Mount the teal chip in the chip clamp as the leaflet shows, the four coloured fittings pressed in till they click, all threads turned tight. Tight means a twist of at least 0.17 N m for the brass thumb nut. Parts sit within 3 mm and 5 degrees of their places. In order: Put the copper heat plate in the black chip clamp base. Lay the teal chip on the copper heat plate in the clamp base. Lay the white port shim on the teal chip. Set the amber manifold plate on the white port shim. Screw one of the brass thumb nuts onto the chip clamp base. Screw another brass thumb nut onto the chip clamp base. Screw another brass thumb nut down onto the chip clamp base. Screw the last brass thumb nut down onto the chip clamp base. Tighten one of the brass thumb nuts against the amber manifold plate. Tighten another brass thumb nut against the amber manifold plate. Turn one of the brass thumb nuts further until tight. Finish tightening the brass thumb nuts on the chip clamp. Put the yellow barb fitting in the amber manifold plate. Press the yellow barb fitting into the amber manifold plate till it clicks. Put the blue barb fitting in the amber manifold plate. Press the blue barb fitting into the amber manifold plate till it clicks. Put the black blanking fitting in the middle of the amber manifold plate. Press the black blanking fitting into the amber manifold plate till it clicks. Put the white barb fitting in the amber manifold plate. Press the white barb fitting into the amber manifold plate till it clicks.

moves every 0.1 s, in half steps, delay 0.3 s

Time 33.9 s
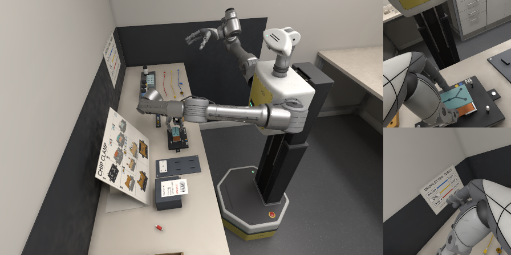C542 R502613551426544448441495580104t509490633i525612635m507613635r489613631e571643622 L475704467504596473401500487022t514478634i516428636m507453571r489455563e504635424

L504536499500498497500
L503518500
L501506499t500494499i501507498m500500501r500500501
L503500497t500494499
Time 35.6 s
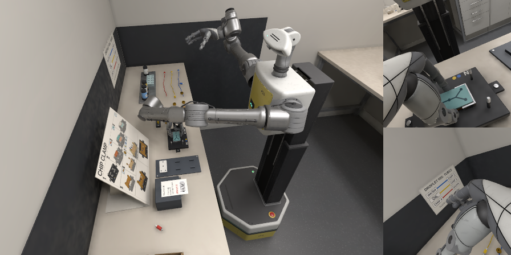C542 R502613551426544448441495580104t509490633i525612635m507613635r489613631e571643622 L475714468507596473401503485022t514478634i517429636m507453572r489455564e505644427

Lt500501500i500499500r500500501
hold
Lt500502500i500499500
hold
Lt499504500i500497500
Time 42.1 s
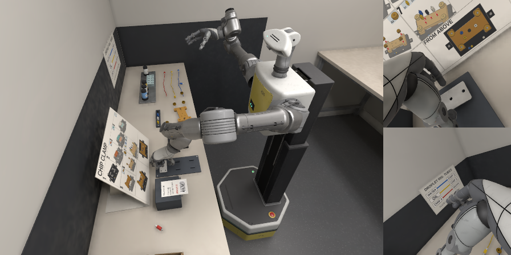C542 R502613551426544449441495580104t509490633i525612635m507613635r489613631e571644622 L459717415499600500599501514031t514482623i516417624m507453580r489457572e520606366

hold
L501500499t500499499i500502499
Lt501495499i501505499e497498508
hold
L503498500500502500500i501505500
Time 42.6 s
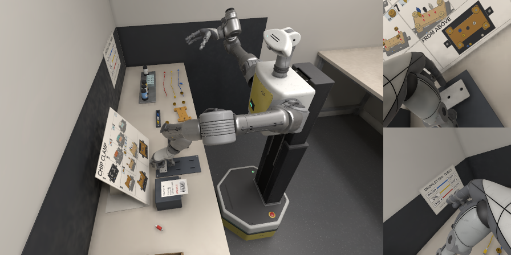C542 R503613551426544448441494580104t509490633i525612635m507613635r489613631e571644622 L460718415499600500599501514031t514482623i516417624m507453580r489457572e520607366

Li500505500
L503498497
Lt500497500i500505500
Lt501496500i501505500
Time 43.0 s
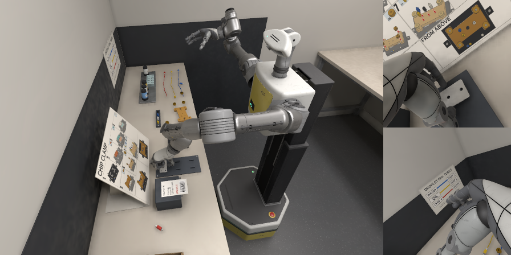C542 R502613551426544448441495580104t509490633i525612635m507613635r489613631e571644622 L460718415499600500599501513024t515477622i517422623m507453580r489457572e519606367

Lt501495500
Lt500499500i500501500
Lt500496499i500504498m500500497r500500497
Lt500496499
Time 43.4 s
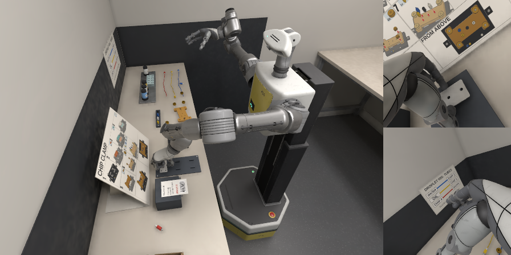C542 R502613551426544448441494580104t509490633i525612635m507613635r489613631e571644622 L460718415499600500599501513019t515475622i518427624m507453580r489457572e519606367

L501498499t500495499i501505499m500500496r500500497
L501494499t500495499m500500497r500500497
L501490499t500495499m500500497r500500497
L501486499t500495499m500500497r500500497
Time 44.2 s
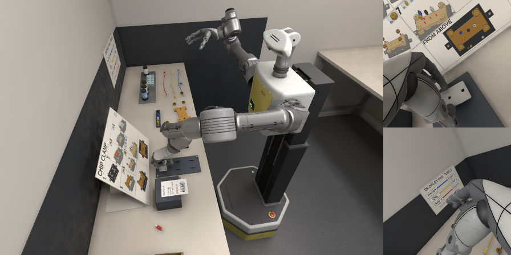C542 R502613551426544448441495580104t509490633i525612635m507613635r489613631e571644622 L459716415499600500599501513017t516474622i518428624m507453574r489456565e520605366

L519442556503500509500
L531448583504500513500t500495499i501506498m500499499r500499499
L536460603504500516500e478482561
L537478610e469492581
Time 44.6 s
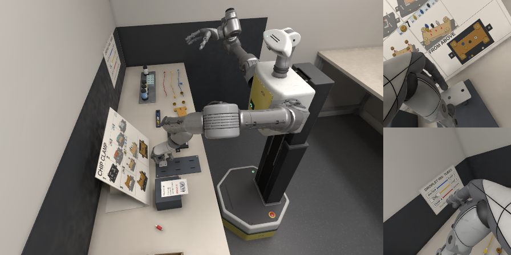C542 R502613551426544449441494580104t509490633i525612635m507613635r489613631e571644622 L460708419496600501599504513017t516474622i518428624m507453570r489456563e522601366

L534490613e466498592
L534504610500500494500
L532510607498500489500
L526514593498500486500
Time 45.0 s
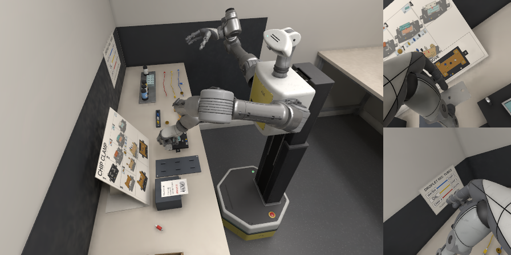C542 R503613551426544449441495580104t509490633i525612635m507613635r489613631e571644622 L467701440488599502598511513018t516474622i518429624m507452570r489455562e519596378

L523514574498500486500
L515510549499500490500
L510506529500500494500
L508502512
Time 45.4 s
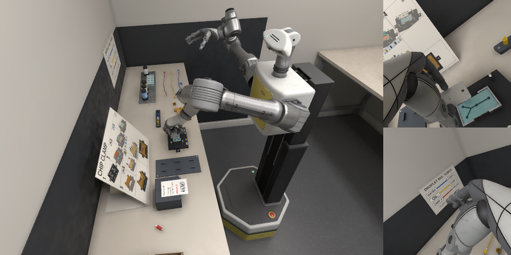C542 R502613551426544449441495580104t509490633i525612635m507613635r489613631e571643622 L472703461496600501599504514018t516474622i518429624m507452570r489455562e512598396

hold
hold
L501498499
hold
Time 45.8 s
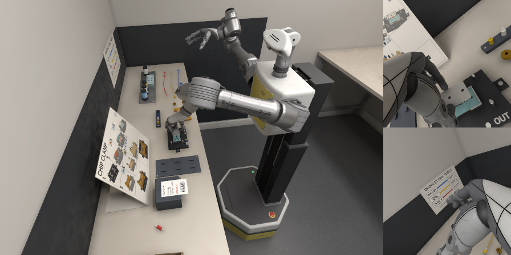C542 R502613551426544449441494580104t509490633i525612635m507613635r489613631e571643622 L474705467500600500599500514018t516474622i518429624m507452570r489455562e510601402

hold
L501498499
hold
L501498499
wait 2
L503510497504500502500
L502524496507500502500
L502538496511498503500
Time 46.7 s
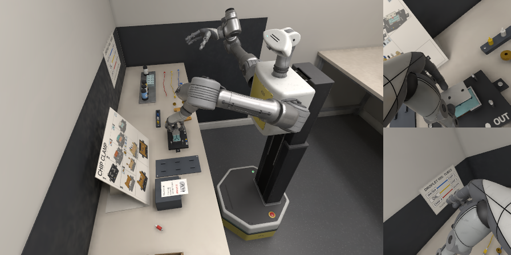C542 R502613551426544448441495580104t509490633i525612635m507613635r489613631e571643622 L474705467500600500599500514018t516474622i518429624m507452570r489455562e510601403

L502542496513498502500
L503534497510500502500
L501520499504500502500
L501508499
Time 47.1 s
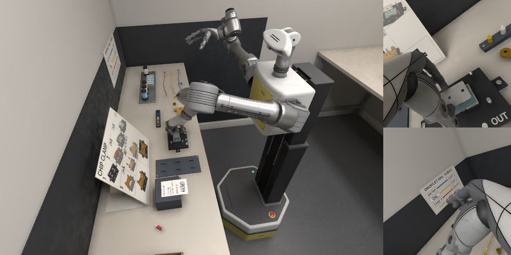C542 R502613551426544448441495580104t509490633i525612635m507613635r489613631e571643622 L474710467498600506599501514018t516474622i518429624m507452570r489455562e509604401

L501502499
L503500497
hold
L504500499
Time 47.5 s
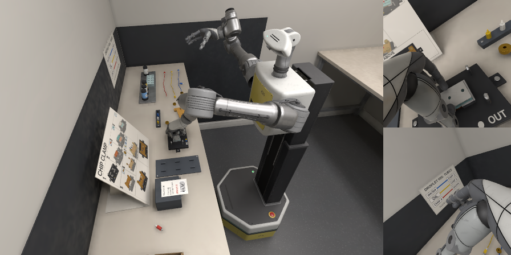C542 R502613551426544448441495580104t509490633i525612635m507613635r489613631e571643622 L473715467498600509599501514018t516474622i518429624m507452570r489455562e508609400

hold
L503500500
L501500499
hold
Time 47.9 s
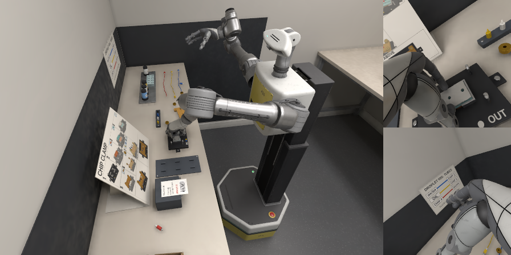C542 R502613551426544448441494580104t509490633i525612635m507613635r489613631e571643622 L474715467498600509599501514018t516474622i518429624m507452570r489455562e508609400

L501502499
hold
hold
L503500497
hold
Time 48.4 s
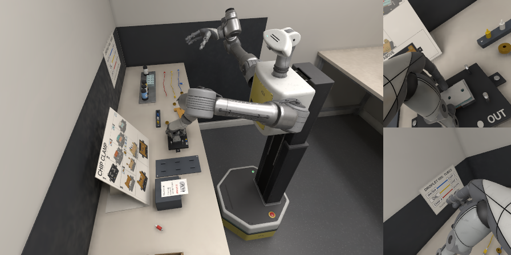C542 R503613551426544448441494580104t509490633i525612635m507613635r489613631e571643622 L474715467498600509599501514018t516474622i518429624m507452570r489455562e508609400

hold
Ri499500500m500493500r500498500
Ri496500500m499472494r499479500
Ri493500500m499446474r499445485
Ri493500499m500445451r500438458
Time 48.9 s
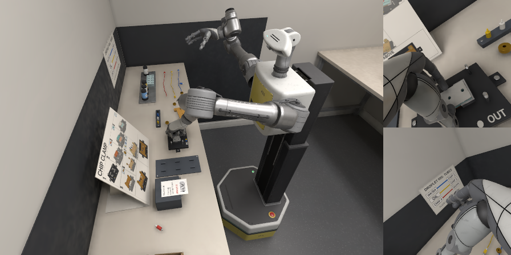C542 R502613551426544448441495580104t509490633i525612635m507613635r489613631e571643622 L474715467498600509599501514018t516474622i518429623m507452570r489455562e508609400

Rm501467458r501457444
Ri498502499m501490477r502485458
Rm501498492
Rm500499494r501500494
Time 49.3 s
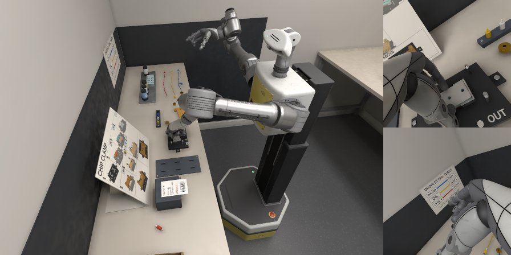C542 R502613551426544448441495580078t509490633i518610635m505558609r488558615e571643622 L474715467498600509599501514018t516474622i518429624m507452570r489455562e508609400

R503500497t501504501i499500500r500500498 Lt500496499i501504498
R499514493507496499500t501507501i500496500 Lt500499500i500501500
R493534487514490495500t502509500i500493500 Lt500501500i500499500
R482564478527482491500t501510500i500491500
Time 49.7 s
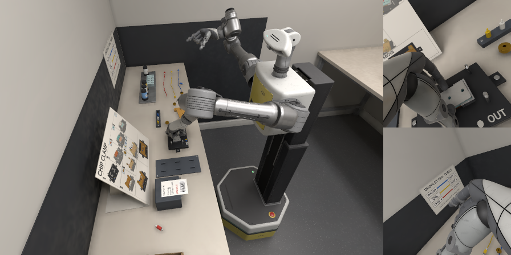C542 R502613551426544449441494580072t509490633i517609635m507547583r489543572e571643622 L474715467498600509599501514018t516474622i518429624m507452570r489455562e508609400

R474590469536474489500t502510500i500491500 Lt500501500i500499500
R469608464542468486500t500506501i500493501m500500499r500500499 Lt500502500i500498500
R469614464540464484500t500500499i500501500m500501500r500500499 L501496499t499504500i499496500
R469616461540460484500t500501500i500499500r500501500e514524501 L501480499t499508501i499492500m500501503r500501503
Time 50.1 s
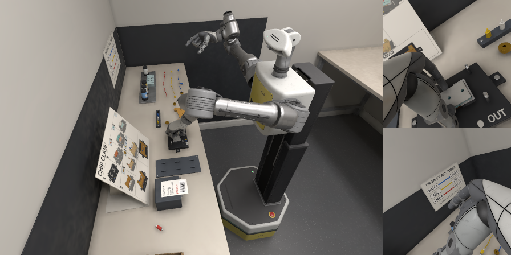C542 R501620549432552449435489575058t510500634i516601636m506547580r489543572e571647622 L474715467498600509599501514019t516475622i518428623m507452570r489455562e508609400

R469616461536458483500t500506500i500494500m500500499r500500499e511510500 L503460494501498501500t498510504i499489502m500501506r500501505e511470498
R470618462533456483500t501519500i501481500m500500496r500500497e503498500 L509436472500490506500t499506504i499491503m500500507r500501506
R469618464529454484500t500501500i500501500m500499500r500500501 L518422445500478511500t499503502m500500506r500501505
R469618464525454482500i500506499m500500502 L526428413502466517500t500499500m500500504r500501504
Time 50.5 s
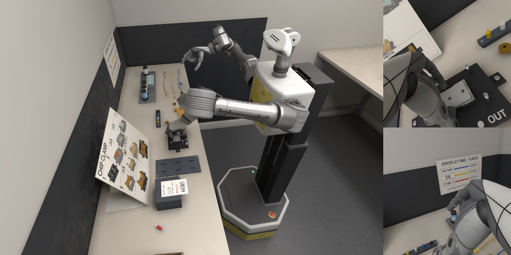C542 R494645541450572452417478552052t511505634i516597636m506547580r489543571e574653622 L473714467498600509599501514025t515479622i517423624m507452570r489455563e508609400

R469618464522454482500r500500502 L534442389503458521500m500500503
R467620465519454482500e447502490 L534452375503452521500
R467618465516454482500t500498500e435536484 L534456375503450521500
R470604471512458483500e437562477 L533458377506450519500
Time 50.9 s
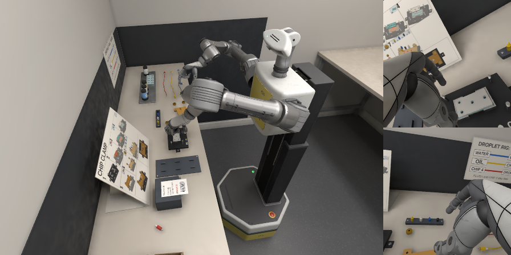C542 R488670534475587457403481518042t512511634i516592636m506547580r489544571e572651622 L476700457489599509596508528035t514485626i516414627m507453578r489457570e513597394

R477586475508466485500 L533462374507450513500
R485560481505476490500 L534466370505450509500
R492536486503484494500 L534472370505450506500e548486422
R499514493 L534474370506450500500e555488421
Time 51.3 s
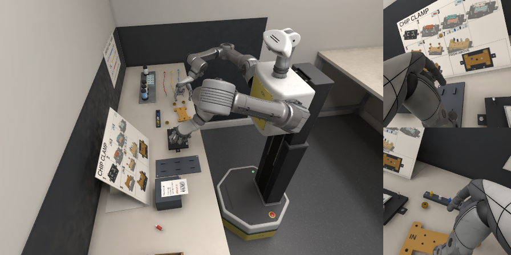C542 R483694528500593464401494484048t511507634i516595635m506547581r489544571e560656619 L482691432472596506579519558034t514484625i516414627m507453580r489457571e520591381

L530478374506450497500e559492420
L528482386503456497500
L523486405502462496500
R500500500 L518490431500472497500
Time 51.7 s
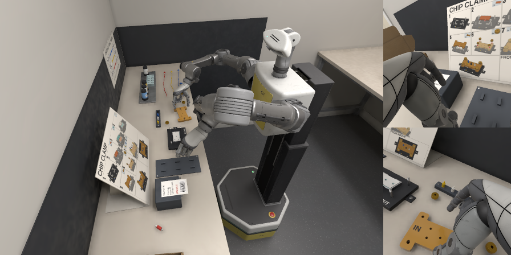C542 R481704525510594467404500471048t511507634i516595635m506547581r489544571e555663616 L488685406467594500553519583034t514484625i516414627m507453580r489457571e531587364

L510494455501482499500
L506498478500492500500
L503498492
hold
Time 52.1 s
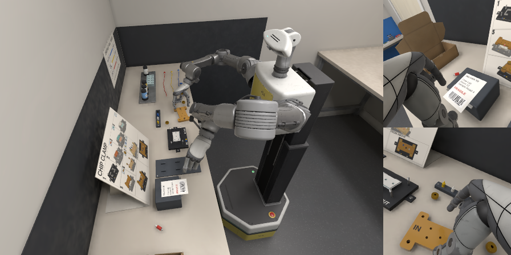C542 R481704525509594467404499472048t511507634i516595635m506547581r489544571e555663616 L493682388469595495532515594034t514484625i516414627m507453580r489457571e542587351

hold
hold
hold
R503496497
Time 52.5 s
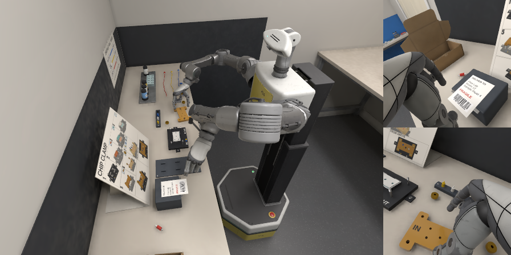C542 R480704525509594467404499472048t511507634i516595635m506547581r489544571e555664616 L494681384470595493527515595034t514484625i516414627m507453580r489457571e544587350

R506494497
hold
hold
hold
R500518497
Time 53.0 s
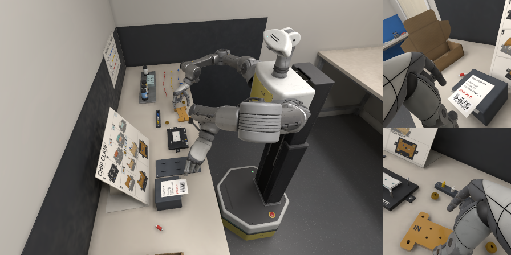C542 R481704525509594467404499472048t511507634i516595635m506547581r489544571e555663616 L494681384470595493527515595034t514484625i516414627m507453580r489457571e544587350

R500536497
R501552499
R501556499
R501546499
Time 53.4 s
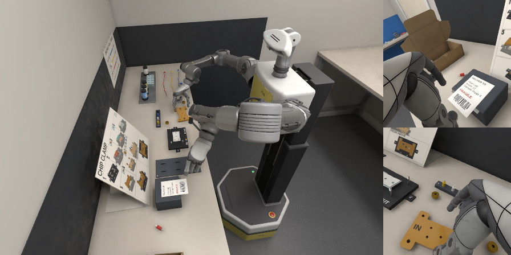C542 R481706525509594467404499472048t511507634i516595635m506547581r489543571e555664616 L494681384470595493527515595034t514484625i516414627m507453580r489457571e544587350

R503530500501500499500
R501512499
hold
hold
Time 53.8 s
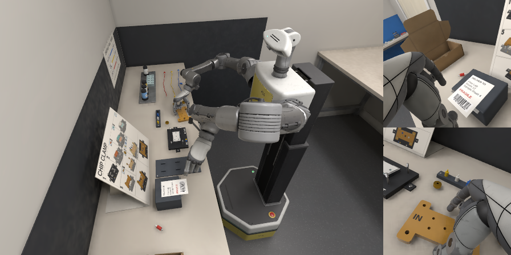C542 R480716525509594467404500472048t511507634i516595635m506547581r489543571e557670615 L494681384470595493527515595034t514484625i516414627m507453580r489457571e544587350

hold
Rt501502500i500496500
Rt501503500i500494500
Ri500494500
Rt501503500i500494500
Rt501503500i500495500
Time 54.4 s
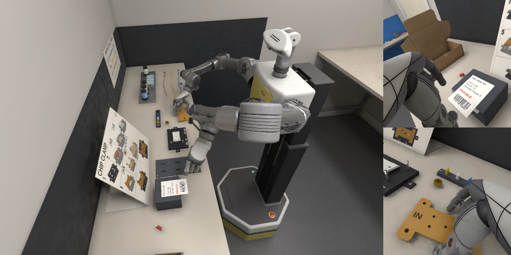C542 R480718525510594467404500472048t511507634i516594635m506547581r489543571e556671614 L494681384470595493527515595034t514484625i516414627m507453580r489457571e544587350

Ri500495500
Rt501503500i500495500
Ri500495500
Rt501503500i500501500
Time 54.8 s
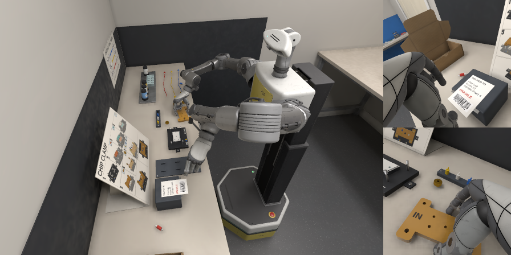C542 R480717525510594467404500472040t512511634i517586635m506547581r489543571e556671614 L494681384470595493527515595034t514484625i516414627m507453580r489457571e544587350

Rt500502500i500497500
Rt500510499i501489498m500500497r500500498
Rt501518498i502480496r500500497
R504490499t501520497i502479495m500500496r500500497
R504472499t501522497i502478496m500500497r500500497
R501448486501500504500t501522497m500500497r500500497
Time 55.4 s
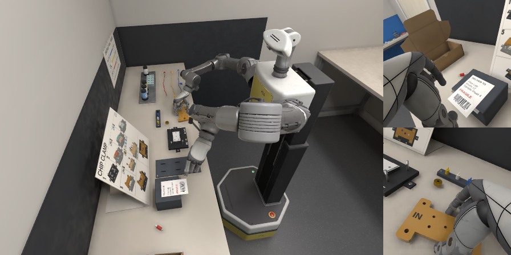C542 R480717525510594467404500472035t512513634i517582635m507547580r489543571e556671614 L494681384470595493527515595034t514484625i516414627m507453580r489457571e544587350

R497428459505504509500t501522497m500500497r500500497
R494430426511508515500t501522497i502479495m500500497r500500497e423512468
R492446395513510520500t501522497m500500497r500501497e393538438
R489464376512512519500t501523496m500500497r500501497e373560408
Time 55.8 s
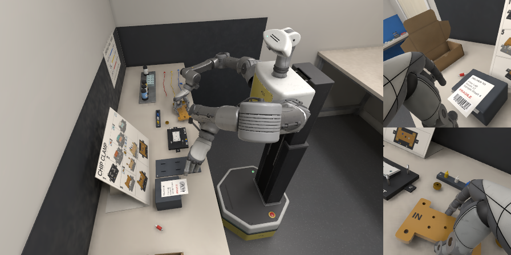C542 R481713524509594468404500472034t513514634i516580635m507547575r489544567e555668615 L494681384470595493527515595034t514484625i516414627m507453580r489457571e544587350

R485472369508512514500t501523496m500500497r500501497
R485486369501510504500t501523496m500500497r500501498
R485496372493508493500t501522496m500501498
R486504385488506484500t501522497m500501498r500502499e428544387
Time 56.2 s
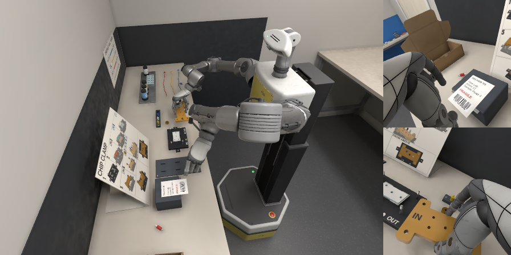C542 R478702505496597475403490478034t513514634i516580635m507547571r489544563e536674603 L494681384470595493527516595034t514484625i516414627m507453580r489457571e544587350

R487508400486504483500t501522497e451538403
R491508426488504484500t501523497e469528428
R493504452490502490500t501523497
R498504474t501523497
